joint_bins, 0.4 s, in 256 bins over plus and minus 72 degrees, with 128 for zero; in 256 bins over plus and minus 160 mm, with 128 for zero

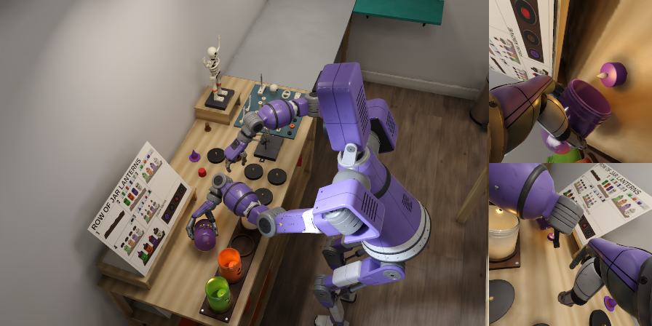R joints 85 43 -64 98 70 -60 -1, 546 -101 153, 0 0 -100, 65 76 0, 34, tips 15 13 124, 16 80 126, 7 44 74, -10 40 66. L joints 70 -2 -39 49 145 102 -146, 576 206 70, -38 70 -61, -88 -47 0, 76, tips 15 1 125, 21 -90 126, 5 -90 125, -13 -89 121. Torso joints 436. Base. Camera 54 939 1552, 26 -59 -77, -94 -34 -6

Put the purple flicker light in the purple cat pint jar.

128 128 128 128 128 128 128 90 128 128 128 128 128 128 128 128 128 128 128 128 128 129 128 131 128 130 126 161 128 128 128 128 128 128 128 128 128 128 128 128 128 128 128 128
